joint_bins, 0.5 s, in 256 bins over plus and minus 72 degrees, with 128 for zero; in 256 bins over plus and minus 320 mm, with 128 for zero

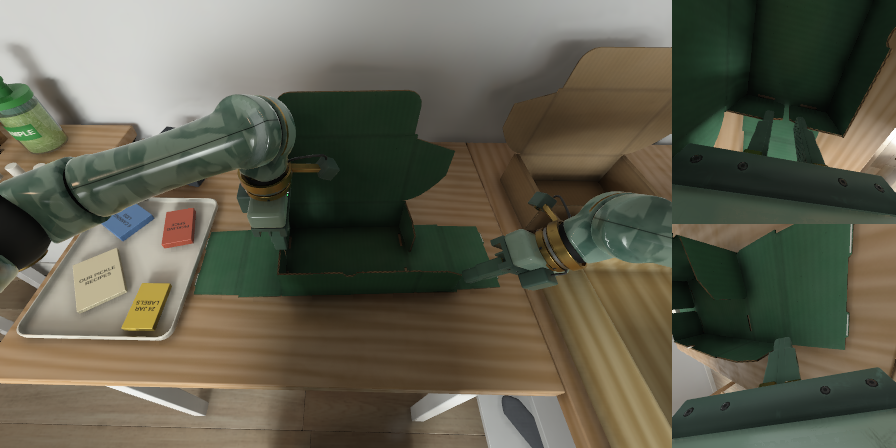R joints 75 74 -87 120 109 -53 45, 419 -231 37, 13 56 -82, 13 -83 -54, 0. L joints 79 27 -73 104 114 -124 28, 476 93 79, 4 0 -100, -100 -3 -4, 28. Torso joints 263. Base. Head 0 52. Camera 170 -1 491, 62 0 -78, 0 -100 0

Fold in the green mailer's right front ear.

122 120 129 127 126 139 127 0 128 128 128 128 128 128 128 74 128 128 128 128 128 128
